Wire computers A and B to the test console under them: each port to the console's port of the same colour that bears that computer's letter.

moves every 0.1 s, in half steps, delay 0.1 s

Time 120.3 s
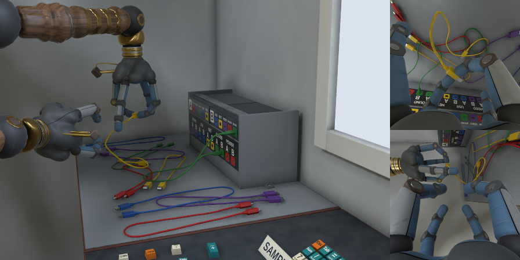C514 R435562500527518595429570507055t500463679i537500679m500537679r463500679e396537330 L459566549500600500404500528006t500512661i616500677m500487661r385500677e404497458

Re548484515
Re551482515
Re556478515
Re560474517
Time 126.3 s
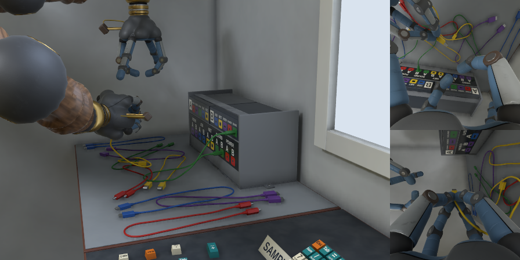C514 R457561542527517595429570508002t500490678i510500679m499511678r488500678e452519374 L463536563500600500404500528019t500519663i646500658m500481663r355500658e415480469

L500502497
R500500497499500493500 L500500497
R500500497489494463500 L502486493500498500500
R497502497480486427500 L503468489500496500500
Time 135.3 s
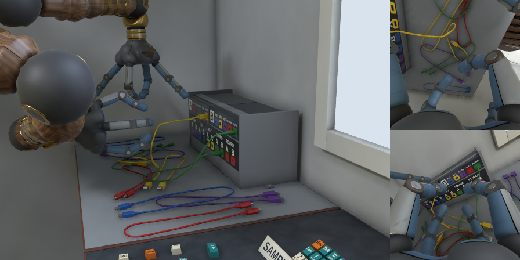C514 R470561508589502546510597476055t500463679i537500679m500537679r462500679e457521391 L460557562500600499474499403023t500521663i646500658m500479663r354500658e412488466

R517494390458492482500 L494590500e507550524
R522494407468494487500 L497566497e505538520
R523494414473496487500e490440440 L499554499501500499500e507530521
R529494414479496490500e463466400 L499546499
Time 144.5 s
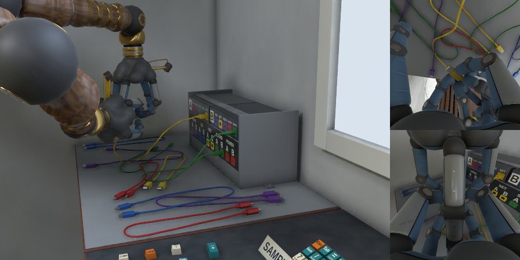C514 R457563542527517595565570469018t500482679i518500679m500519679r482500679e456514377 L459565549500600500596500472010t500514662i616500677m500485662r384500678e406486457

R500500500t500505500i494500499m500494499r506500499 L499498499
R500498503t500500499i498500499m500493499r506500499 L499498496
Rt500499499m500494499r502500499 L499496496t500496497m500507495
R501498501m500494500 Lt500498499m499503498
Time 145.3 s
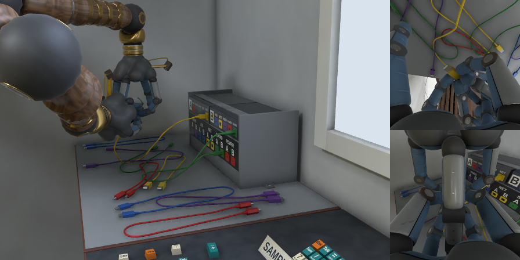C514 R458563543527518595565570469004t500485678i513499678m500509679r488499679e457513378 L460564550500600500596500472013t500516662i616500677m501483663r384500678e406485457

Rt500508496 L500496497t500504499m499497499
R499500496 L501488504t500503500
L503476511
L504466516t500501501i514500493m500499501r486500493
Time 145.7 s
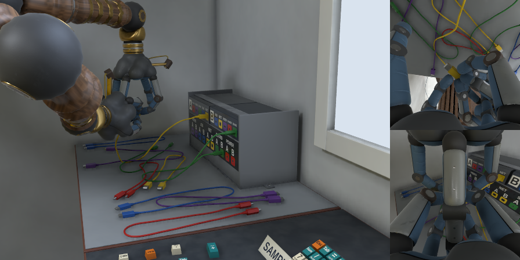C514 R458562543527517595565570469002t500487677i512500678m500508678r489499678e457512378 L460563550500600500596500472019t500519662i616500677m500481662r384500678e406485458

L505458520t500501501i519500490m500499501r480500488
L506444527i517500490r479500487e533466540
L506428533i512500492r483500488e539454549
L492416535t500501500i506500495r489500491e534454547
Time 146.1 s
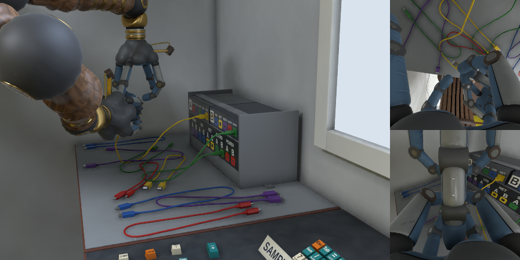C514 R458562543527517595565570469002t500487677i512500678m500508678r489499678e457512378 L461551556500600500596500472021t500520663i634500668m500479662r363500665e409480461

L474412536i507500494r494500495e527454540
L463422530r495500496e522456534
L457436522i505500496e518462530
L464454515i506500495r498500498
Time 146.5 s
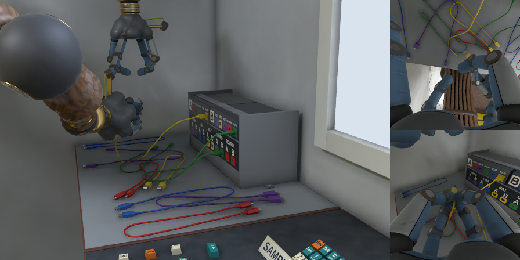C514 R458562543527517595565570469002t500487677i512500678m500508678r489499678e457512378 L456533564501600500596499472022t500521663i636500666m500479663r356500659e412469465

L474470508
L487486504i505500496
Li505500496
Li505500496
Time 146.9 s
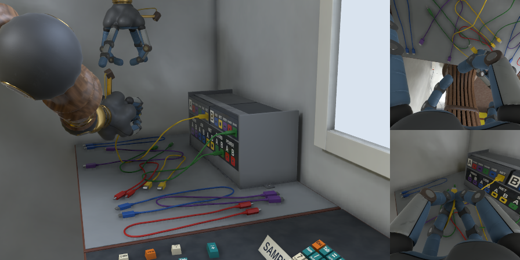C514 R458562543527517595565570469002t500487677i512500678m500508678r489499678e457512378 L451528566500600500596500472022t500521663i639500663m500479663r355500658e412465466

L499500496i505500495
Li504500496
Li504500496
L499500496i503500497
R499500496
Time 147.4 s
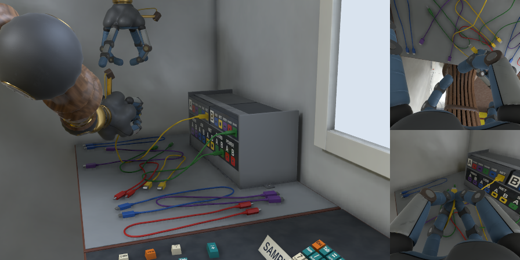C514 R458562543527517595565570469002t500487677i512500678m500508678r489499678e457512378 L451528566500600500596500472022t500521663i641500662m500479663r355500658e412465466

L499500496
Li503500497
Li503500497
Li503500497
R500504500501508499500 L503496497i507500494
R503510506503522497500 L514486497500504500500
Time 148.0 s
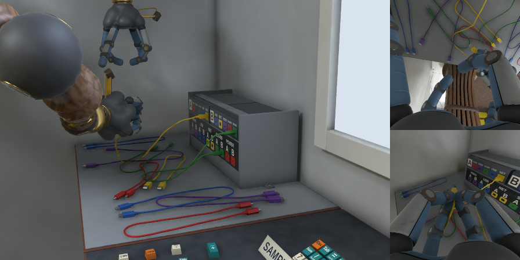C514 R458562543528517595565569468002t500487677i512500678m500508678r489499678e457512378 L451527566500600500596500472022t500521663i639500664m500479663r355500658e412465466

R503518511503536494500 L520484498500518500500i508500493
R505526517502550493500 L518496499500538500500i503500497e519488532
R507532519503560492500 L514510497500552500500e516492526
R507534519503564492500 L511518497500558500500e518500527
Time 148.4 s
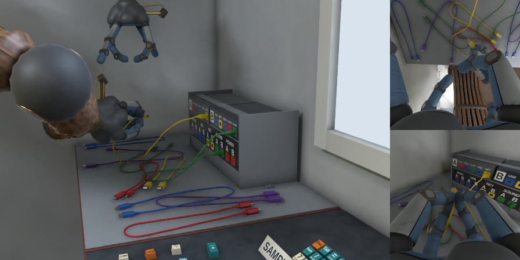C514 R460566546555514583556568452002t500487677i512500678m500508678r489499678e456522389 L455526566500600500589500454022t500521663i646500658m500479663r355500658e413464467

R510534519503564492500 L507522496500560500500e518504527
R514536520503562492500 L506522497500558500500e516500526
R518536522503560492500 L506522497501556499500e516500526
R533540523503550494500 L509524497501558499500e516500526
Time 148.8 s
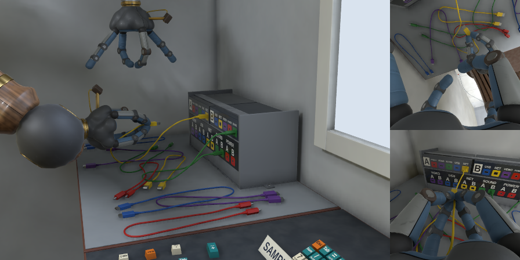C514 R465572550586508550533566433002t500487677i512500678m500508678r489499678e444547413 L457530566500600500560500420022t500521663i646500657m500479663r355500658e414464468

R555544525502536496500 L509524497500562500500
R570542524502520496500 L509524497500564500500
R573538521501508499500 L509524497500564500500
R568538518 L507524496500564500500e518504527
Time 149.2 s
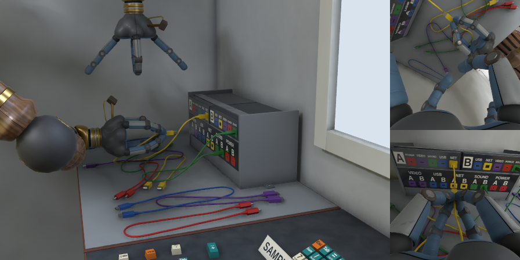C514 R476580555595505530520566428002t500487677i512500678m500508678r489499678e435555432 L459535566500600500522500402022t500521663i646500657m500479663r355500658e414465468

R559538515 L507524496500562500500e516498526
R545534512 L506524497500562500500
R532530508 L507524499500564500500
R517518503 L509524497500564500500
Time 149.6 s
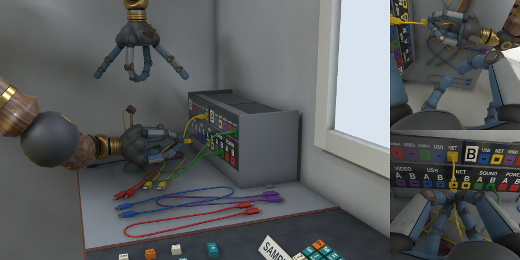C514 R490589559596505529519566428002t500487677i512500678m500508678r489499678e435554437 L461541567500600500468500405022t500521663i646500657m500479663r355500658e415466469

R507506499 L509524497500564500500e516504526
L507524496501564499500
L509524497500564497500
L509526497500562500500
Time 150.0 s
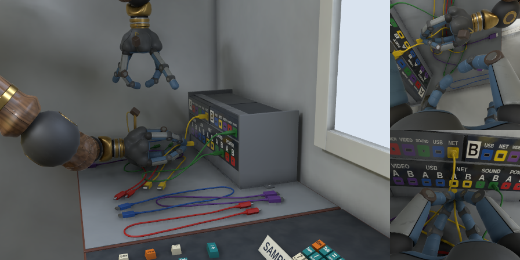C514 R491590559595506530519567428002t500487677i512500678m500508678r489499678e435554438 L463546566500600500427500432022t500521663i646500657m500479663r355500658e415468470

L507526499500562500500e519506532
L506522497500554500500
L506514497500544500500
L503510497500526500500
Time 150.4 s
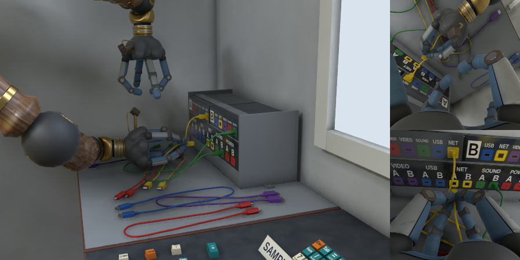C514 R491590559595506530518567428002t500487677i512500678m500508678r489499678e435554438 L465551567500600500405500470022t500521663i646500657m500479663r355500658e416470471

hold
L497500497
hold
hold
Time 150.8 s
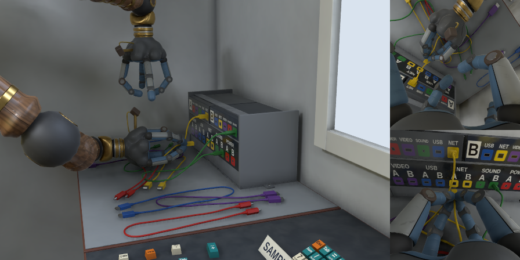C514 R491590559595506530519567428002t500487677i512500678m500508678r489499678e435554438 L465552567500600500403500477022t500521663i646500657m500479663r355500658e416471472

R503500492
R510500485501498501500
R520500489
R527500499
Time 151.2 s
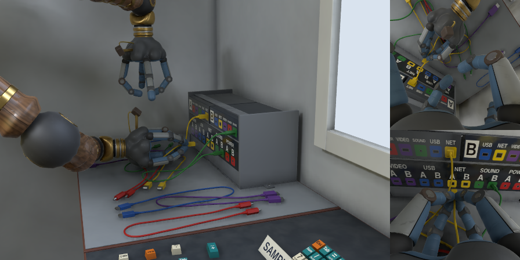C514 R493590558595507530518567428002t500487677i512500678m500508678r489499678e435554436 L465552567500600499403500477022t500521663i646500657m500479663r355500658e416471471

R527500508501500499500
R525500509
R514502512
R504502513
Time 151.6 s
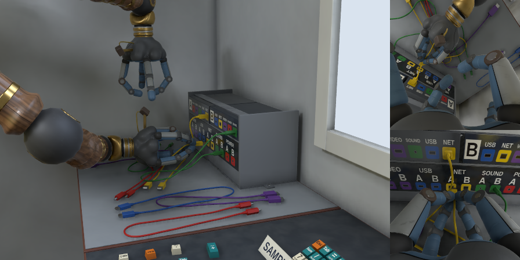C514 R499590560595506530518567428002t500487677i512500678m500508678r489499678e437552437 L465552567500600500403500477022t500521663i646500657m500479663r355500658e416471471

R501500510
R504500504
R506500500
R507500499
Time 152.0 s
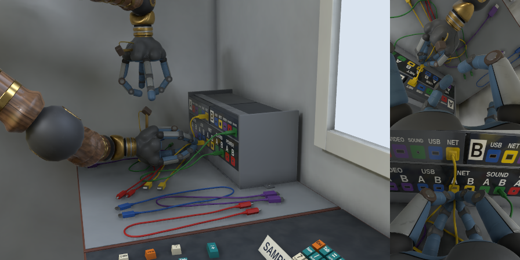C514 R500590562595506530519567428002t500487677i512500678m500508678r489499678e436552440 L465552567500600500403500477022t500521663i646500657m500479663r355500658e416471471

R508500500
R508500500
R507500499
hold
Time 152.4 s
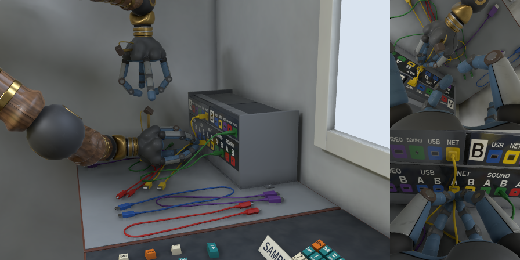C514 R501590563595506530518567428002t500487677i512500678m500508678r489499678e437551441 L465552567500600500403500477022t500521663i646500657m500479663r355500658e416471471

hold
R503500497
Rt500508495i485500491m500485490r517501490
R507500499t500514491i477500484m500477483r525501483
R513500499t500516490i473500482m500474481r528501481
R517500500i473500481m500473481r528501480
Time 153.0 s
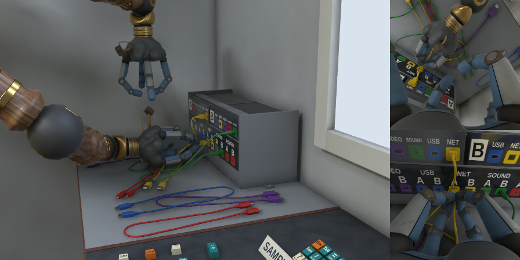C514 R501591563595506530518567428001t500487677i512500678m500508678r489499678e437551441 L465552567500600500403500477022t500521663i646500657m500479663r355500658e416471471

R520500500t500516490
R521500502
R521500502
R527500502r529501480
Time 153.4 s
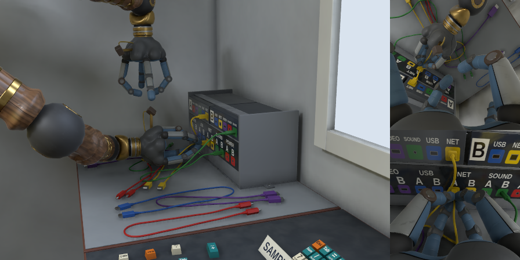C514 R503591563595506530519567428001t500488677i511500678m499508678r489499678e437551442 L465552567500600500403500477022t500521663i646500657m500479663r355500658e416471472

R531500503
hold
R532500502
hold
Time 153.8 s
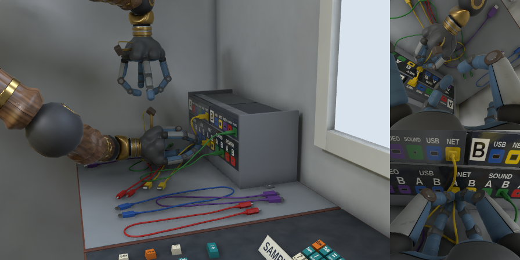C514 R503591563595506530519567429001t500488677i512500678m499508678r489499679e436551442 L465551566500600500403500477022t500521663i646500657m500479663r355500658e417471472

hold
R524500499
R516500496
R509500495
R502500493i473500482m501474481r528501480
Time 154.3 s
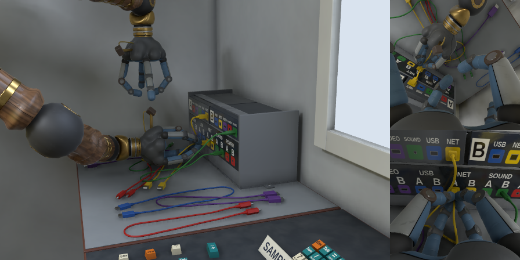C514 R503591563595506530519567429001t500487677i512500678m499508678r489499679e437551442 L465552567500600500403500477022t500521663i646500657m500479663r355500658e417471472

R499500493t500510493i482500488m501483487r519501486
R499500493t500499498i498501496m500500496r502501495
Rt500491502i509501501m500513501r490501500
R496500493t500490503i512501502m501515502r488501501
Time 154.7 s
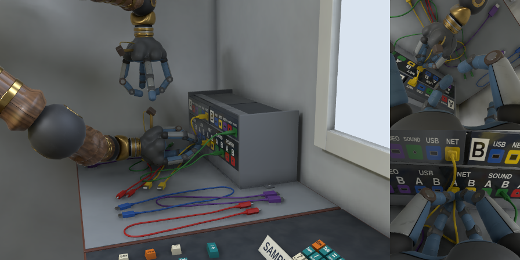C514 R503591563595506530519567428002t500487676i512499677m499508677r489499678e437551441 L465552567500600499403500477022t500521663i646500657m500479663r355500658e417471472

Rt500491503m501514504r488500503
R493500496t500497501i505500501m500506501r494500501
R480500491r499500500
R465500487
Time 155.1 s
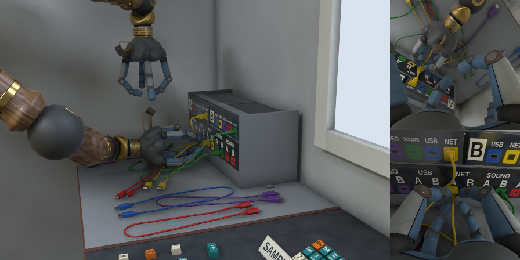C514 R502591562595506530518567428027t500477679i523500679m500523679r477500679e437551440 L465552566500600500403500477022t500521663i646500657m500479663r355500658e416471471

R449494482
R437484477
R423466471
R413452464
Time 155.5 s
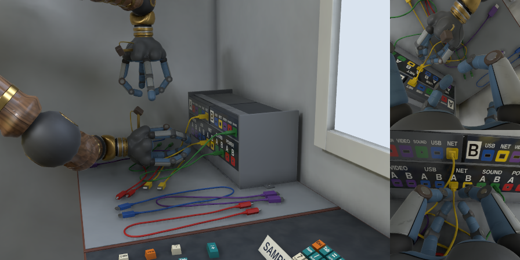C514 R492589559595506531519567429026t500477679i523500679m500523678r477500679e435554436 L465552567500600499403500477022t500521663i646500657m500479663r355500658e416471471

R419444442500498500500
R434446419501496499500t500497499i503500500m500503500r497500500e511496445
R462456403501494499500t500492499i508500500m500508500r491500500
R487466394501492499500t500487500i514500500m500514500r486500500
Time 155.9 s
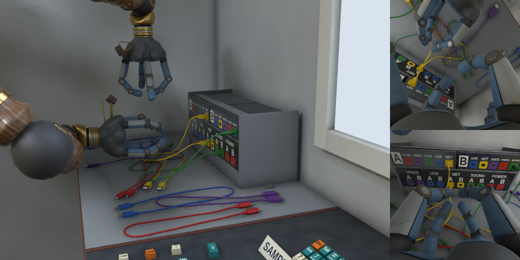C514 R474578548594507533520568429027t500477679i523500679m500523678r477500678e436555423 L465552567500600499403500477022t500521663i646500657m500479663r355500658e416470471

R500472384503492500500t500489500
R501470377501490501500
R501468374501490501500
R500470373503490500500
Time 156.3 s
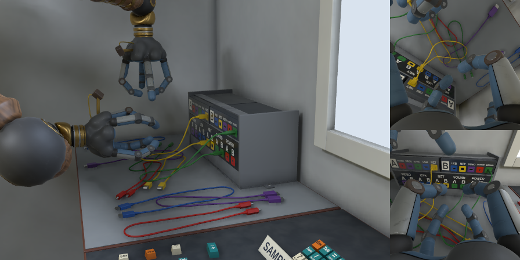C514 R472571524591508540524569432053t500463678i536500679m500536678r464500678e441548396 L465552567500600499403500477022t500521663i646500657m500479663r355500658e417470472

R500470373501490499500 L502502487501504499500
R504470371500490500500 L508502473501506499500
R513472372501492501500e491412384 L514506451500510500500
R521474372501492501500e480404386 L521510430500514500500
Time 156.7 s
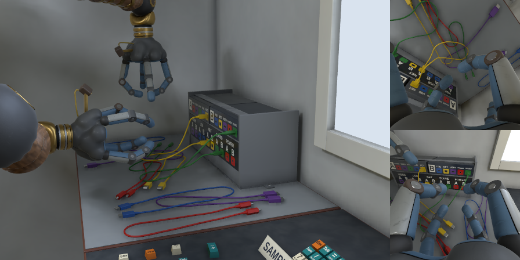C514 R471565500588508547529569434054t500463678i537500679m500537678r463500679e442530366 L466552565500600500402500479022t500521663i646500657m500479663r355500658e416471470

R532476375500494500500 L530514410500520500500
R542478376500496500500 L535516395500524500500e475504466
R553482382500496500500 L535520389500524500500e475504468
R562482388 L536520388500524500500e475508468
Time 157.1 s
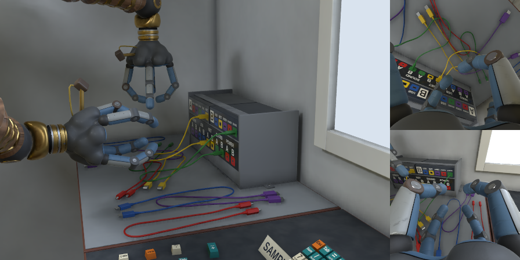C514 R477558470585508552532570436055t500463678i537500679m500537678r463500679e435506340 L472555546500600500400500493022t500521663i646500657m500479663r355500658e409472461

R563486401e446440441 L536520388500524500500e475512474
R558488414e418490435 L536522388501524499500e479510476
R545494432e433510453 L527552410500520500500e486528488
R531492451e469494480 L520578440499514499500e501540499
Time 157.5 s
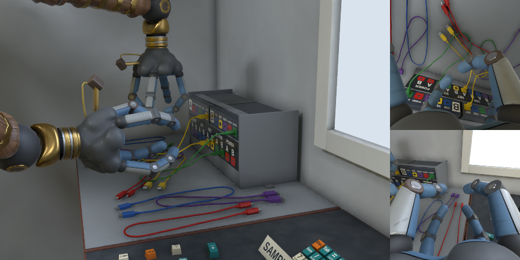C514 R491555449584509553533570437055t500463678i537500679m500537678r463500679e419493323 L480559522500600501401499511022t500521663i646500657m500479663r354500658e401475452

R518498475 L509596472e507550510
R507502490 L503594492499502499500e512546516
L499574501
L497550500
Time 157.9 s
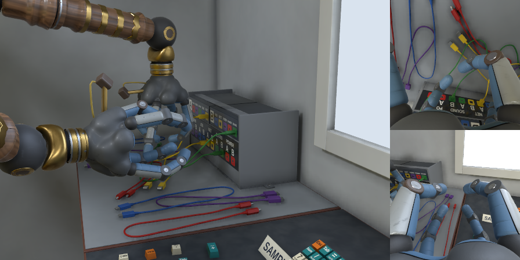C514 R495554443584509553533570437055t500463678i537500679m500537678r463500679e413492319 L483578513499600501402499518022t500521663i646500657m500479663r355500658e400485451

L497526497
hold
hold
hold
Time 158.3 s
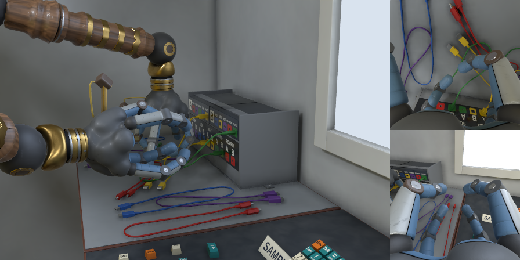C514 R495554442584508553533570437055t500463678i537500679m500537678r463500679e413492319 L483585513500600500402500518022t500521663i646500657m500479663r355500658e401489452

hold
hold
L500502500
hold
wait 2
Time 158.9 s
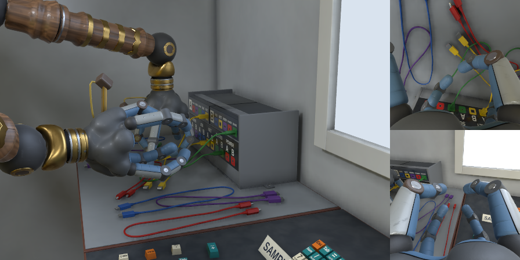C514 R495554443584508553533570437055t500463678i537500679m500537678r463500679e413492319 L483585514500600500402500518022t500521663i646500657m500479663r355500658e401489452

hold
Le503524509
Le497548508
Le496556510
Le498554513
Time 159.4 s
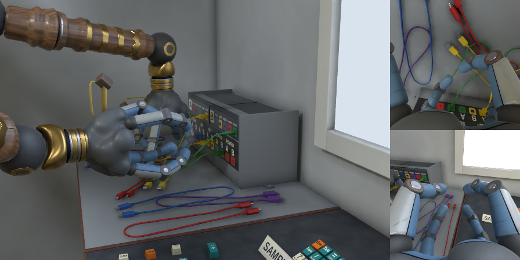C514 R495554443584508553533570437055t500463678i537500679m500537678r463500679e413492319 L483585514500600500402500518022t500521663i646500657m500479663r355500658e399494452

Le497554514
Le497556517
Le497556520
Le500552523
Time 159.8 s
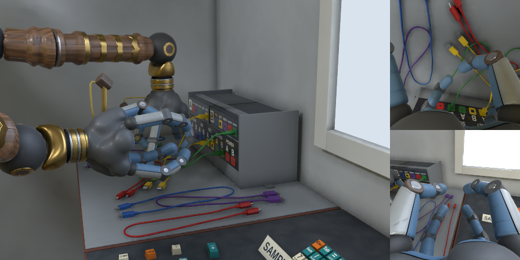C514 R495554443584509553533570437055t500463678i537500679m500537678r463500679e413492319 L483585514500600501402500518022t500521663i646500657m500479663r355500658e397507453

Le498552524
Le498552527
L499500499e499546525
L500488497e507510513
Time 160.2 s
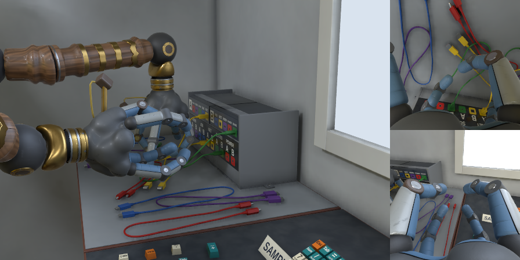C514 R495554443584509553533570437055t500463678i537500679m500537678r463500679e413492319 L483585514500600501402500518022t500521663i646500657m500479663r355500658e394518457

L500470497e513480502
L499442496e517466498
L496424496500496500500e518460496
L490426490501480501500
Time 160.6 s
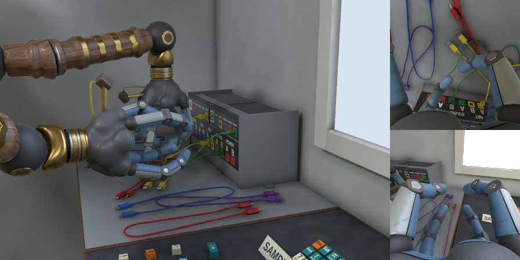C514 R495554443584508553533570437055t500463678i537500679m500537678r463500679e413492319 L483575514500600500402500518022t500521663i646500657m500479663r355500658e395517456

L479442481501460504500
L472468477503444506500
L468490472503436506500
L467500471503436506500e488484481
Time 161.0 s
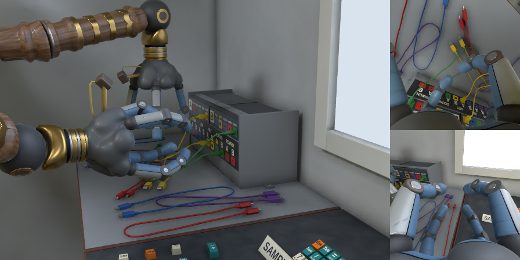C514 R495554443584508553533570437055t500463678i537500679m500537678r463500679e413492319 L478565510498600501401498484022t500521663i646500657m500479663r354500658e394510452

L468500472503436506500e488480481
L468500472503436506500e488484484
L468498472503434506500e489486486
L467500471503434506500
